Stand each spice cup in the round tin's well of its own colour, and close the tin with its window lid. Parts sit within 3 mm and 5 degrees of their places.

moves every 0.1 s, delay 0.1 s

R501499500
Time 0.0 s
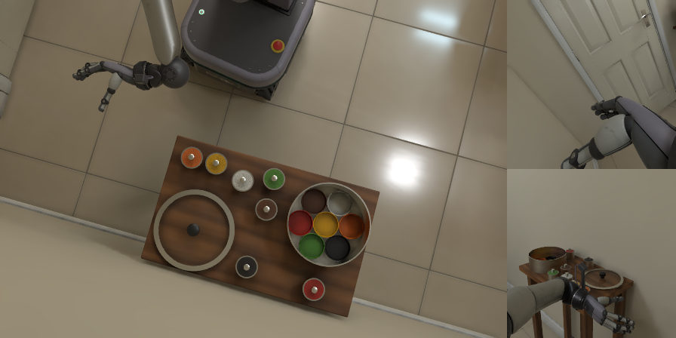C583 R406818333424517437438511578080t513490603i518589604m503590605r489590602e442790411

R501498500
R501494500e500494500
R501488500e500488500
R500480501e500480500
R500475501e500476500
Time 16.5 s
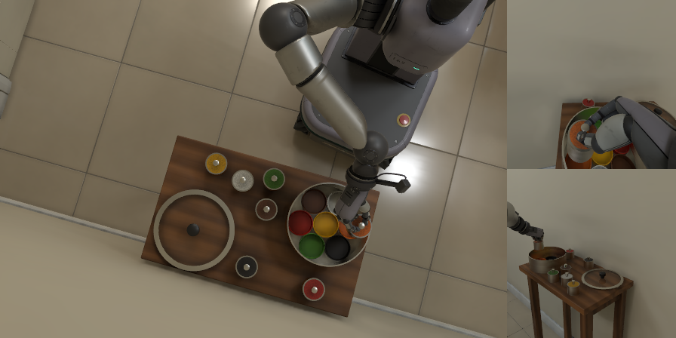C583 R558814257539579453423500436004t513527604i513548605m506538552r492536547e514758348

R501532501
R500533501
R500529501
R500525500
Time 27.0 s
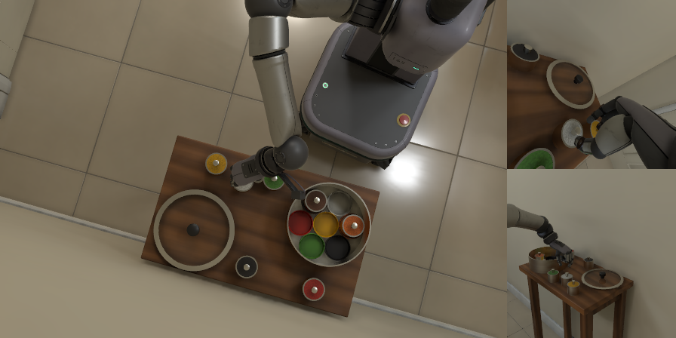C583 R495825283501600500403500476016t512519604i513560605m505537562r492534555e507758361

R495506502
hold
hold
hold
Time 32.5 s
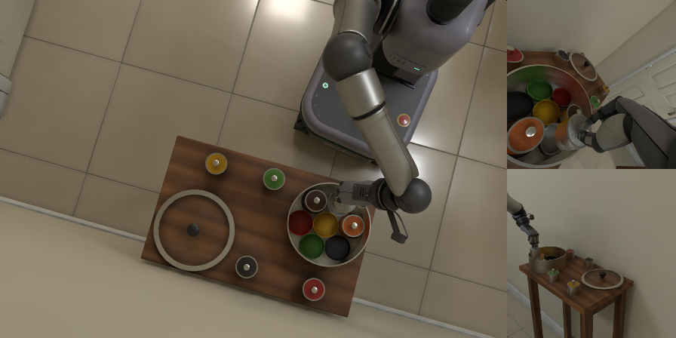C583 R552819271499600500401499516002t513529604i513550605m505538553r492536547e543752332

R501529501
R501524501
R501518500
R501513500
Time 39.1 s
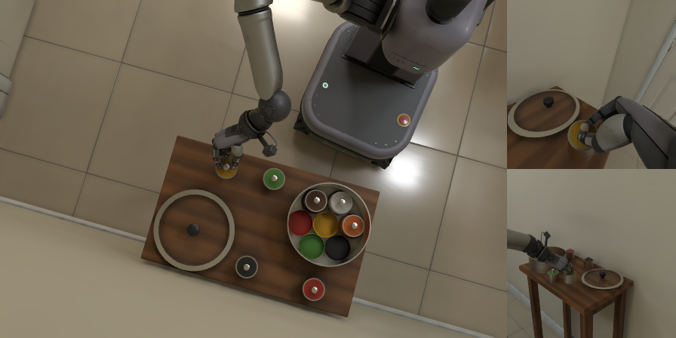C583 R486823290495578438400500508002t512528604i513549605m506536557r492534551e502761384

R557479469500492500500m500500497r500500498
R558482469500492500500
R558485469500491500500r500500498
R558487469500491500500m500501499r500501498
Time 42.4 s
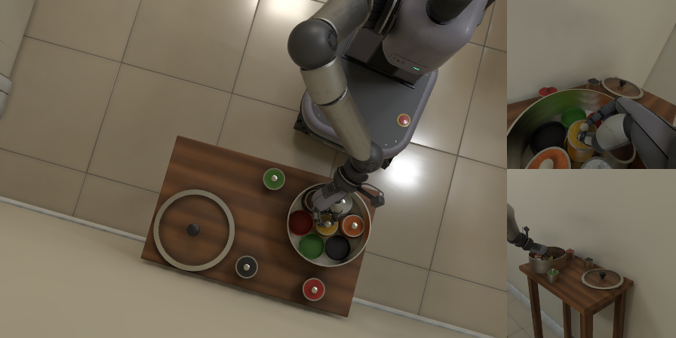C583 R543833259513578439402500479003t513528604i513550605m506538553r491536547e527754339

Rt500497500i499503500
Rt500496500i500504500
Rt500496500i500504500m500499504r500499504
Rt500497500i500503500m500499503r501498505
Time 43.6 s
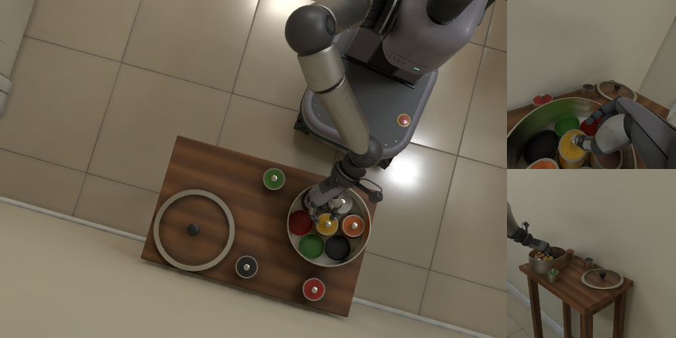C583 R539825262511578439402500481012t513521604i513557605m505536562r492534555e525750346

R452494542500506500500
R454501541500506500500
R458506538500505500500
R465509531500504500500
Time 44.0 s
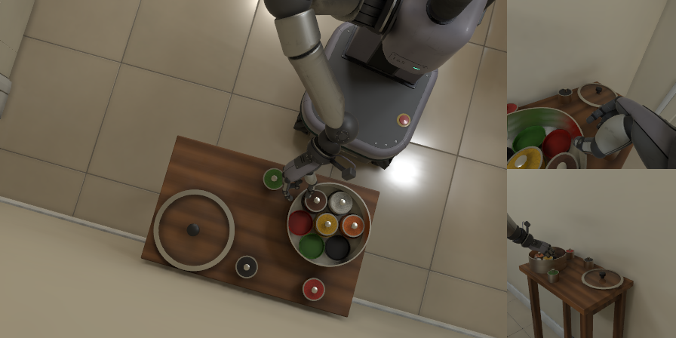C583 R523821275508578438401500487016t513519604i513559605m505536562r492534555e515749363

R473512524501503500500
R482512516501503500500
R490510509
R495507504
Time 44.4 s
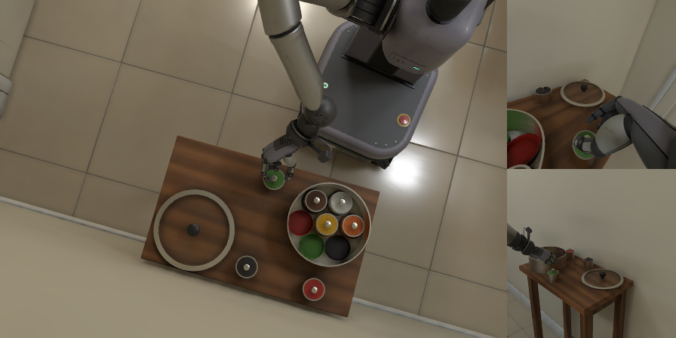C583 R513825285506578438400500491016t513519604i513559605m505536562r492534555e509753372

R499504502500501501500
R500501501
hold
hold
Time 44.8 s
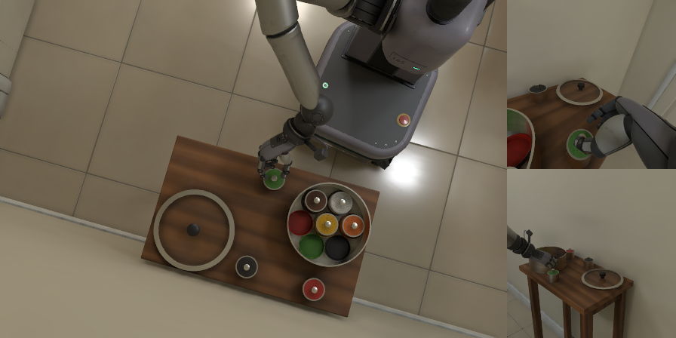C583 R512827286504578438400500493016t513519604i513559605m505536562r492534555e508754373

R501505500
R501511500
R501516500
R501517499t500501500
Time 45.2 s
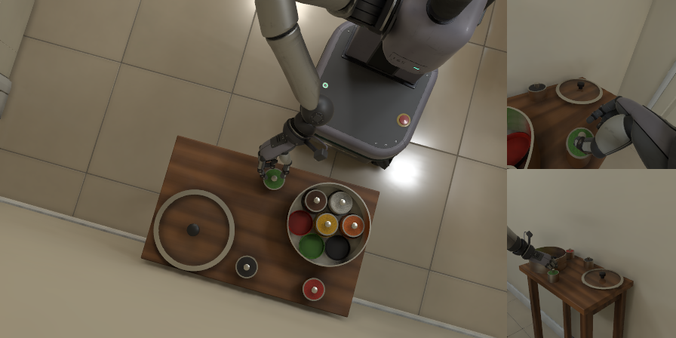C583 R512829286504578438400500493016t513519604i513559605m505536562r492534555e508754372

R501514499t500506499i500495499
R501511500t500504500i500497500
R501507500t500505500i500496500
R501504500i500497500
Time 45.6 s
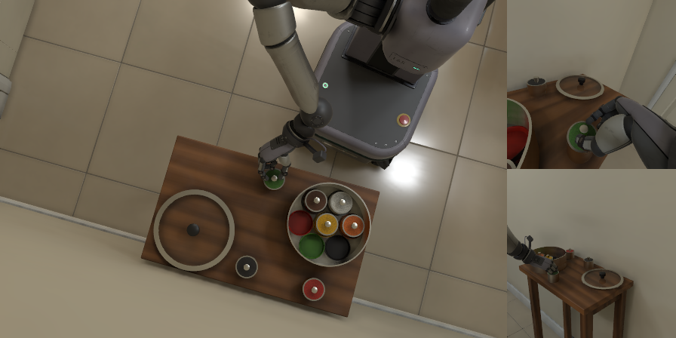C583 R512834286504578438400500493011t513523604i513556605m505536562r492534555e507756368

R501502500t500503500i500496500
Rt500503500i500496500
Rt499504500i500496500
Rt499504500i500495500
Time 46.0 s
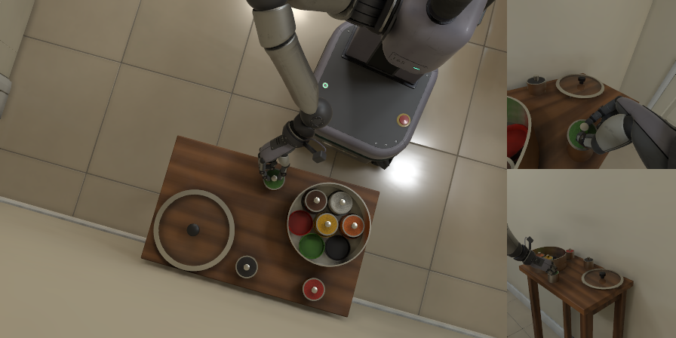C583 R512835286504578438400500493006t513526604i513552605m505536562r492534555e506756368

Rt499504500i500495500
Rt500503499i500497499
R501495500t501507497i501493497m500500498r500500498
R501486500t501510496i501491496m500500497
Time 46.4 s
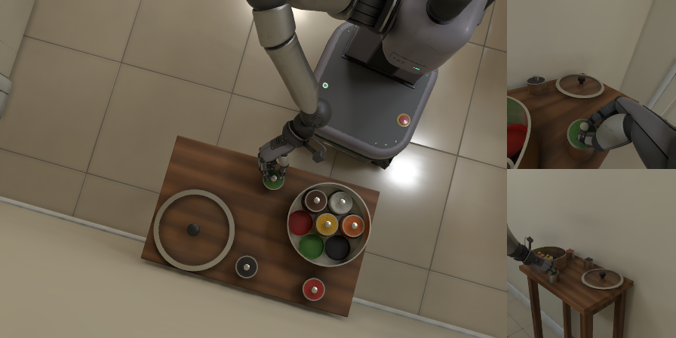C583 R512835286504578438400500493003t512527605i513550606m505536562r492534555e506756368

R502473498499499500500r500500497
R504459495i501491497m500500497e507488521
R509451487499498500500r500500498
R515448476500497500500t501509498m500500497r500500498
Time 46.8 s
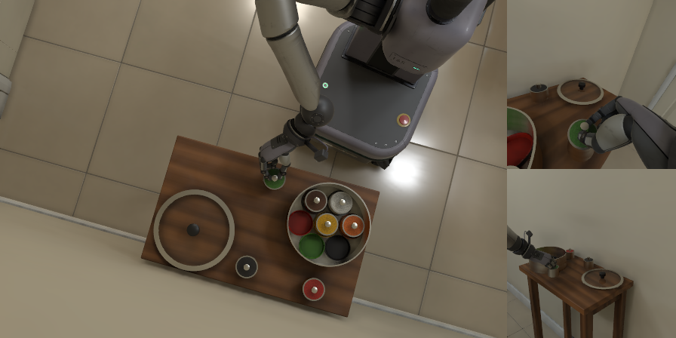C583 R512826285505578438400500492002t512528604i513550605m505537559r492534552e508754372

R522452463500497500500r500500498
R528461453500496500500m500500497r500500498
R532473446r500500498
R535483443500496500500m500500498r500501498
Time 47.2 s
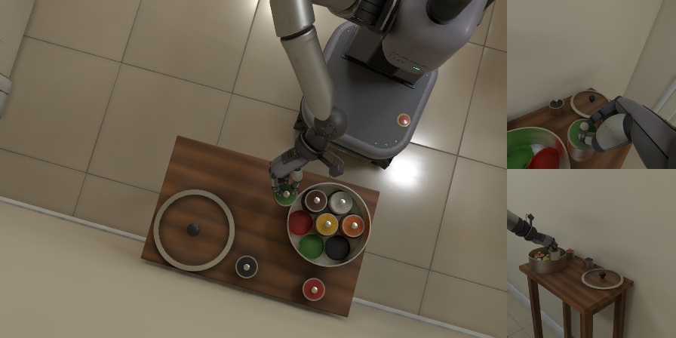C583 R519811273507578438401500489002t512528604i513550605m505537556r492534550e515748369

R535492443
R533499448499497500500t502509497m500501498r500501499
R528504456499497500500
R522507466
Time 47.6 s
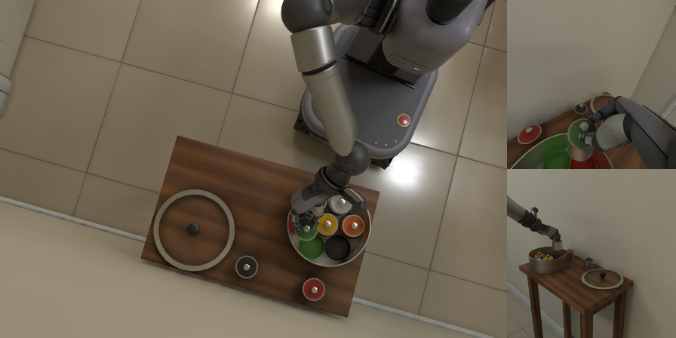C583 R529808254509578438401500486002t513528604i513550605m505537554r492535548e524747352

R515508477r500501499
R509508487500499500500
R505506494
R502503498
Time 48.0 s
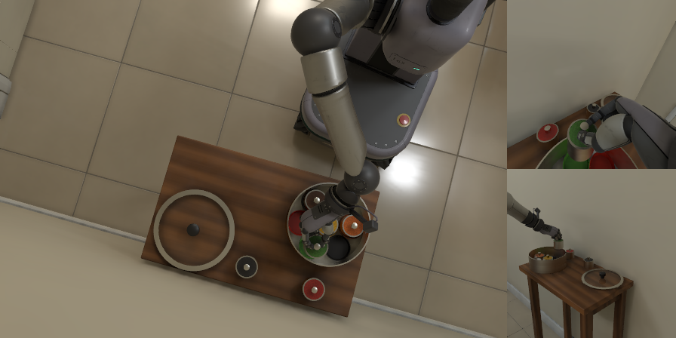C583 R534811246510578438401500484003t513528604i513550605m505538553r492536547e528750343

hold
hold
hold
R501507500
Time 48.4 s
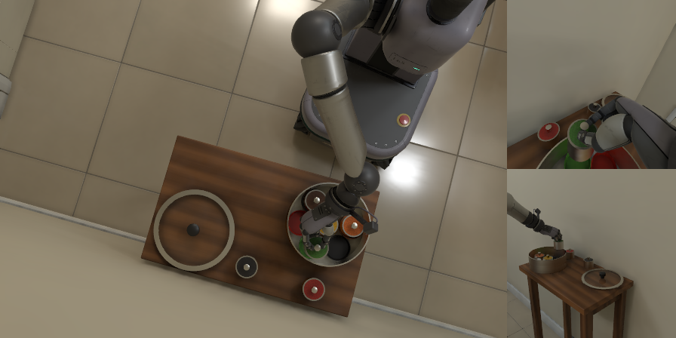C583 R534812246510578438401500483003t513528604i513550605m505538553r492536547e529750342

R501516500
R502525500
R501530500
R501532500
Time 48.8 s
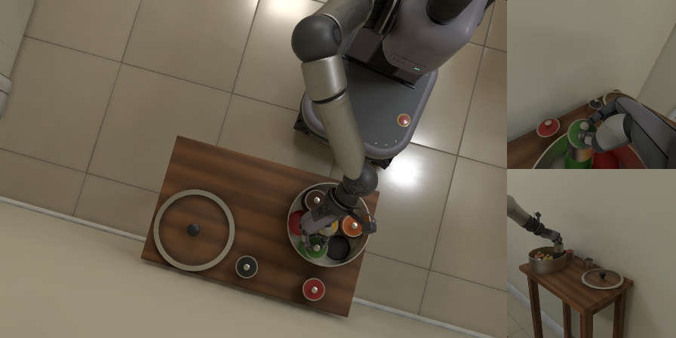C583 R534818246510578438401500483003t513528604i513550605m505538553r492536547e529752340

R501533500
R501529500
R501525501
R501518501
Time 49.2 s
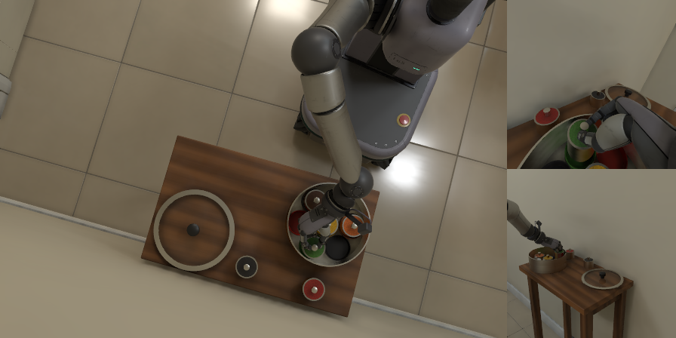C583 R534828245510578438401500483003t513528604i513550605m505538553r492536547e529755336

R501513501
R501509500
R501507500t501506498i501493498
Rt500502499i500498499
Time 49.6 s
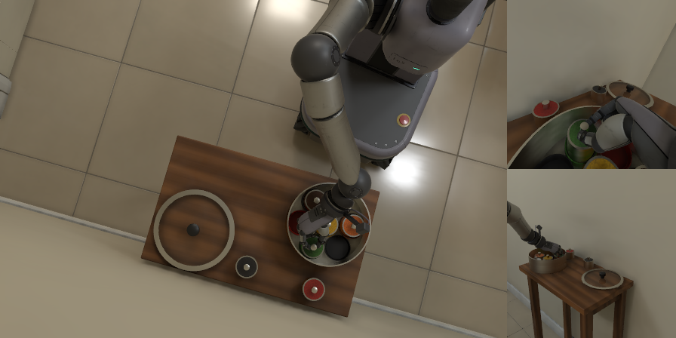C583 R534833246510578438401500483003t513528604i513550605m505538553r492536547e529758334

R501502501t500499500i500501500
Rt500498500i500502500
Rt500497500i500503500
Rt500496500i500504500
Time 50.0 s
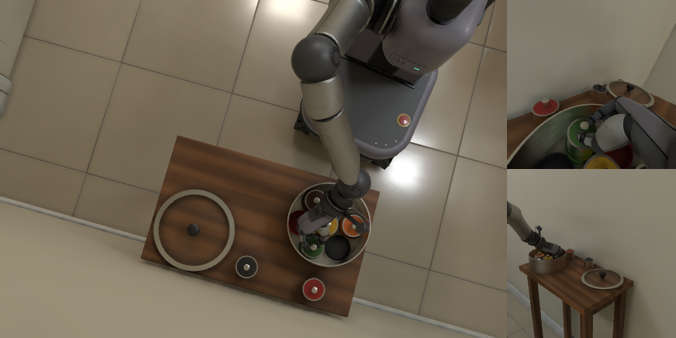C583 R534834246510578438401500483005t513527604i513552605m505538553r492536547e529758333

hold
Rt499496500
Ri499502500
R500495500t499497500
R500487502i499502500
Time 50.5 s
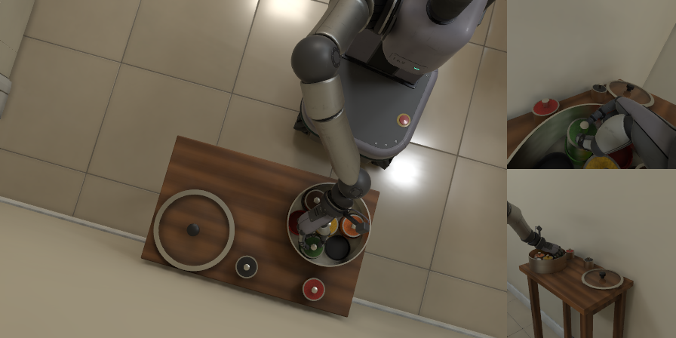C583 R535834246510578438401500483011t513523604i513555605m505538553r492536547e529758333

R494477503499500500500t500499500m500500501r500500501
R483468504498501500500m500498503r500499504
R468469501t500498500i500503500m500498506r500498505
R452475496498502499500m500500504r500498506
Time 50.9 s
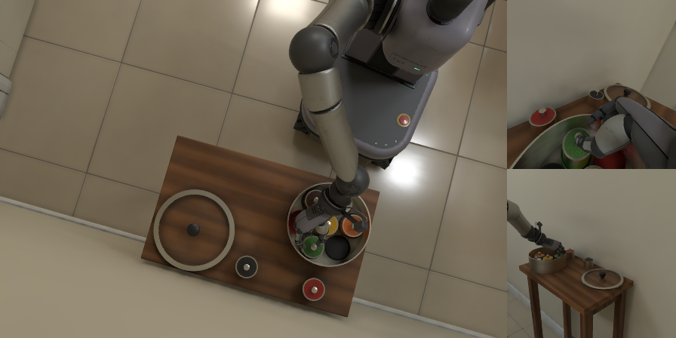C583 R531827246510577437401500484012t513521604i512557605m505537555r492535549e528756337

R442485489m500500503
R438495482498502499500m500500502r500500503
R440502477498502500500m500500502
R447506475m500500502
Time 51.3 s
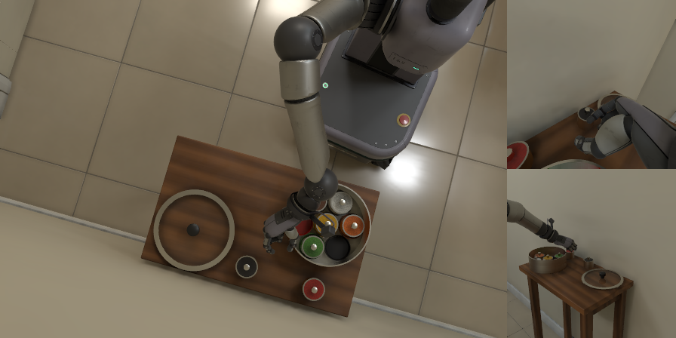C583 R512822243510576436401501486015t513520604i512559605m505536559r492534554e521757341

R457509477499502501500m500500502r500500501
R467510482m500500502
R478510487499501500500
R487508492m500501501
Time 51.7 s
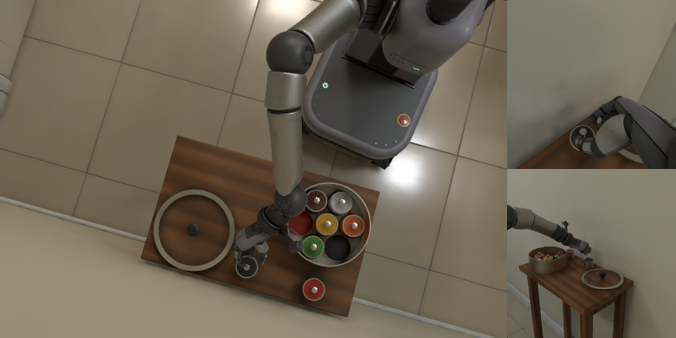C583 R498825235508576435401500488015t513520604i512560605m505536561r492534555e517764337

R495505495
R499503498
hold
hold
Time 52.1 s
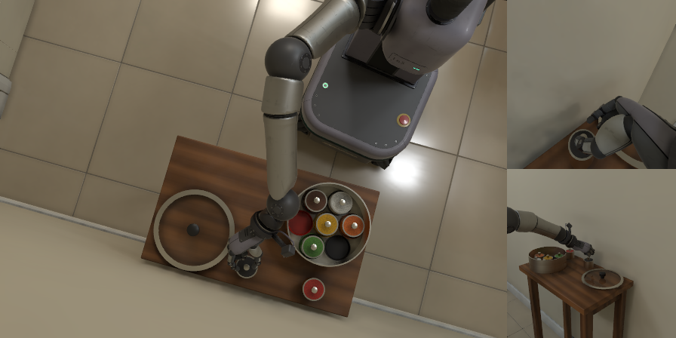C583 R495827234509575435401501488016t513520604i512560605m506537562r492534556e517767335

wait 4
R501498501
hold
hold
hold
R502504501499501501500
R502508501
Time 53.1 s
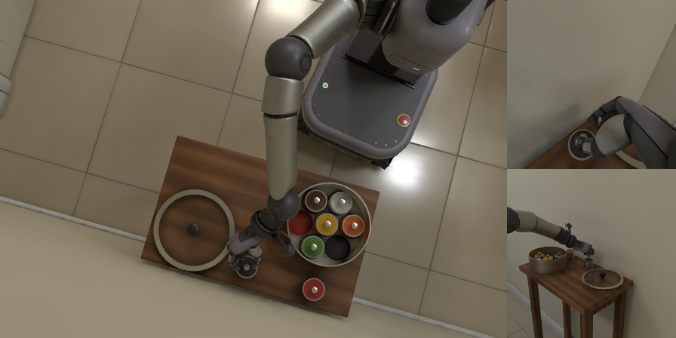C583 R495827234509575435401501488016t513520604i512560605m506537562r492534556e517767336

R502513501
R502514501t500502500i500498500
R501513500t500503500i501496500
R501510500t500502500i500498500
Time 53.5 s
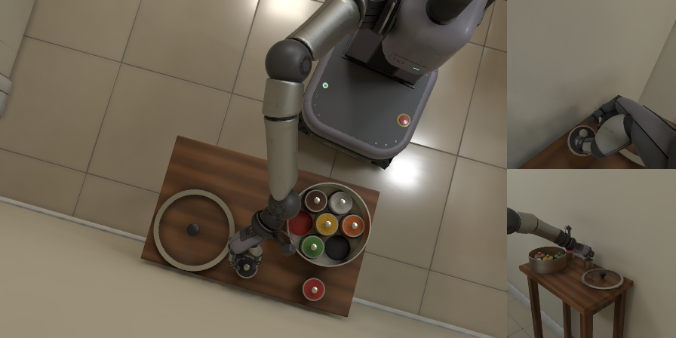C583 R495831234507575434401500489015t513520604i512559605m506537562r492534556e517768334

R501506500t500503500i500496500
R501504501i500496500
Rt500503500
Rt500503500i500496500
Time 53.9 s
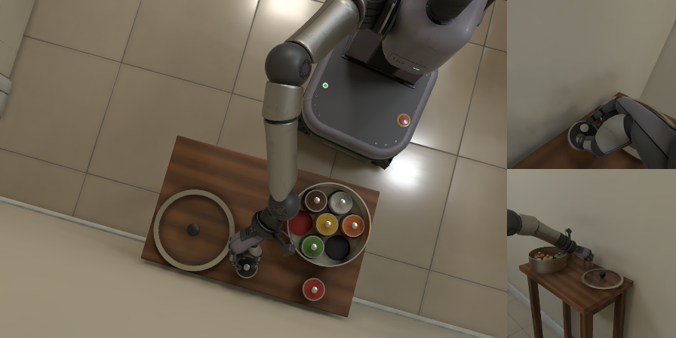C583 R495834234507575434401500489010t513523604i513555605m506537562r492534556e517770334

Ri500496500
Rt499503500i500496500
R501499500i501495500
Rt500503500i500499500
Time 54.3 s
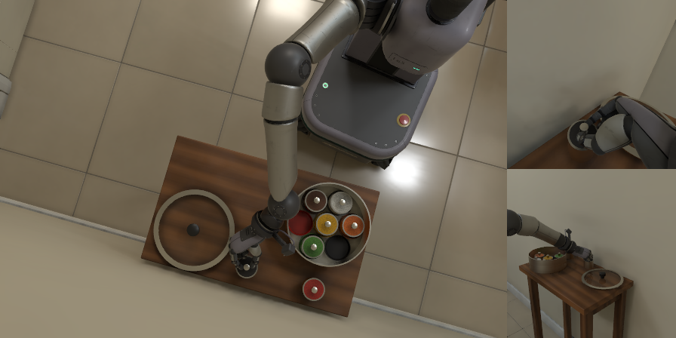C583 R495834234507575434401500489005t513526604i513551605m506537562r492534556e517770334

R501495500t500501500i500497499
R502487500t501506498i501494497m500500499r500500498
R506475501500499501500t501509497i502490496m500500497
R513465503500498500500i501492497r500500497
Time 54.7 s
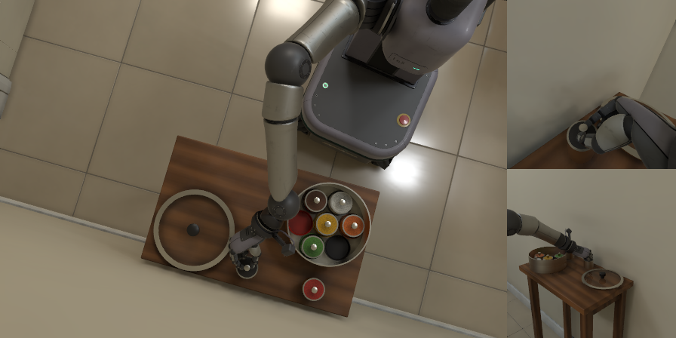C583 R495833234507575434401500489003t512527604i513549605m506537562r492534555e517769334

R524459506500496500500t500501500i500498500m500500497
R536458508500496500500t500500501m500500497r500500498
R546462510501495501500t499498502i499504502m500500503r500500503
R554467511501495501500t500496502i499505502
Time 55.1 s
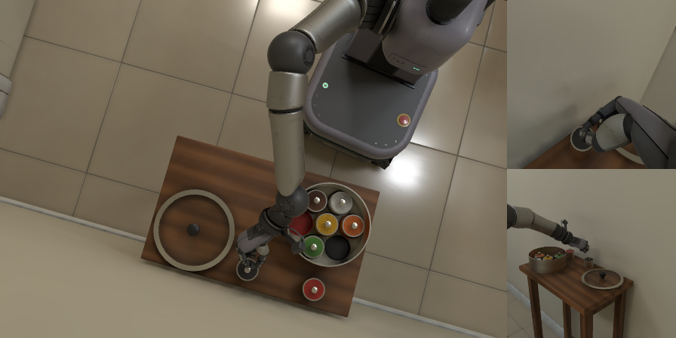C583 R502821235510575434401500486000t513532603i514543603m506537558r492534552e518762338

R558472513501495500500t500502500i500499500m500500503r500500502
R560477513500496500500t500501501i500501501m500500502r500500501
R561482514500496500500t500504499i500498499m500500501
R562487514500495500500t500499500i500502501
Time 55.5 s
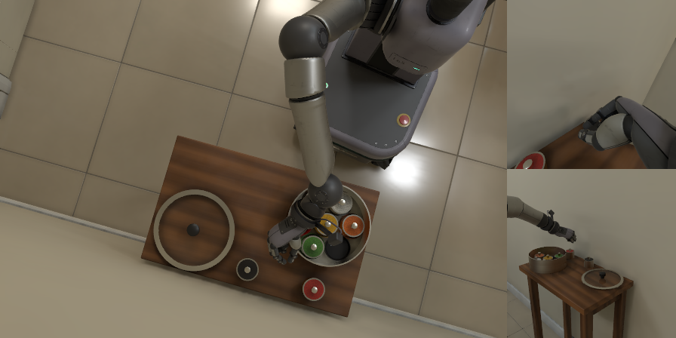C583 R520811239513575435402499480000t513531604i514545605m506537562r492534555e524754342

R560492513501495500500t500499500
R555498512501496500500t500499501
R546503510500497500500
R535509508500497500500
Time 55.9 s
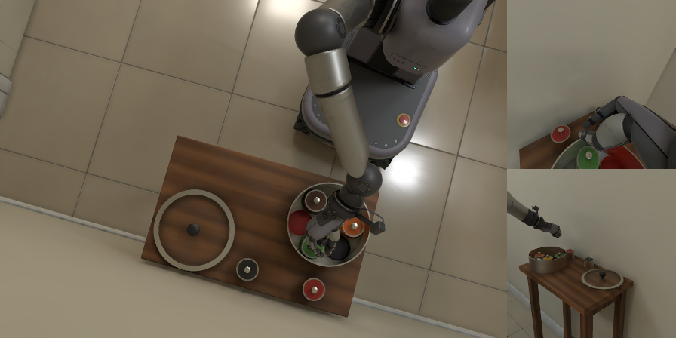C583 R540808243516575436403499475000t513531604i514547606m506537562r492534555e531749342

R523511505
R513510503
R506507501
hold
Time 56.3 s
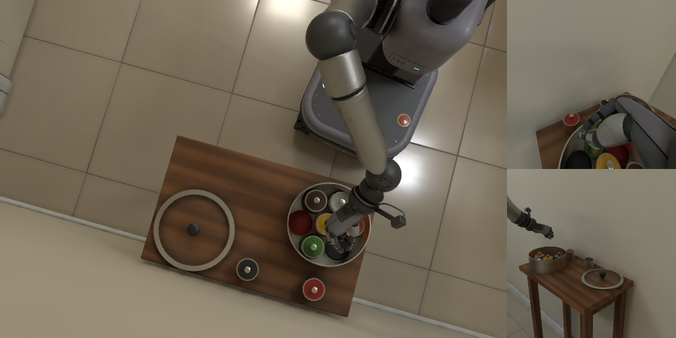C583 R549811245517575437404499473000t513531605i514547606m506537562r492534555e535748340

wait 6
R500500500
hold
hold
R490503498t500493500i499507500
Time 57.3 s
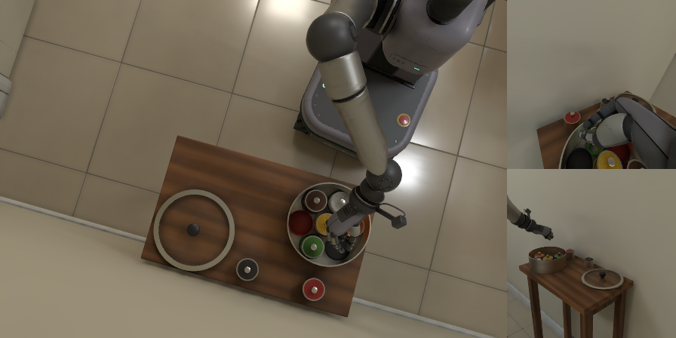C583 R550813245517575437404499473000t513531605i514547606m506537562r492534555e535748340

R479506495t500488500i499512500
R461510491
R448513487
R440515486
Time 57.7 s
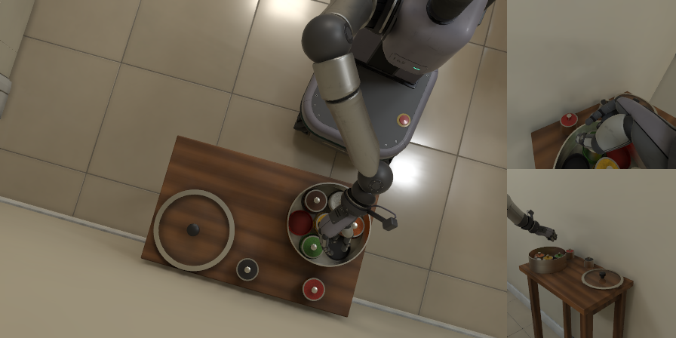C583 R544814243517575437404499473012t513522605i513557606m506537562r492534555e532750340

R437517485
R437517485500500500500
R436517485
R436517485
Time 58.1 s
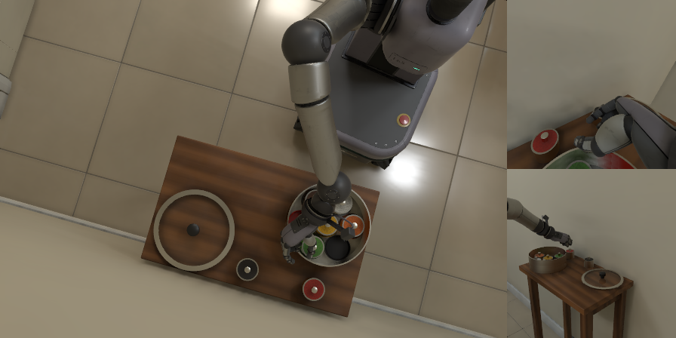C583 R523820239518576437404500473015t513520605i513559606m506537562r492534555e523756339

R438516485
R449513488499500500500
R462509491
R477505495
